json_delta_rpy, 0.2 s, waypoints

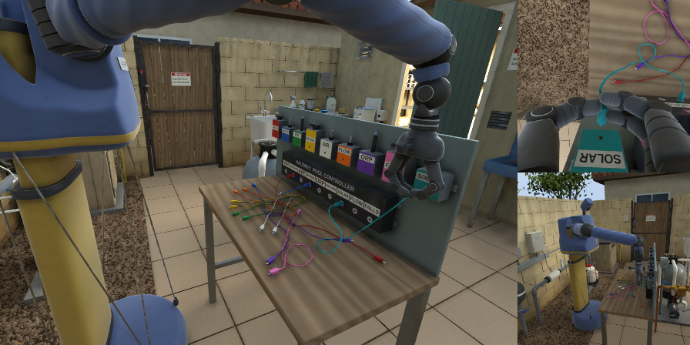R 876 -601 269, 2 1 -100, -12 99 0, 0, tips 0 -14 159, 15 3 159, -15 13 161. Base. Camera 278 -1074 550, 31 89 -33, 94 -33 2

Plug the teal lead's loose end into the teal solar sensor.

{"arm": {"position": {"x": 1.1, "y": 0.2, "z": 0.2}, "rotation": {"roll": 0.1, "pitch": 0.3, "yaw": 0.0}, "thumb": {"thumb_x": 0.0, "thumb_y": 20.5, "thumb_z": -14.5}, "index": {"index_x": 0.0, "index_y": -13.3, "index_z": -8.8}, "middle": {"middle_x": 0.0, "middle_y": -18.8, "middle_z": -11.3}}}
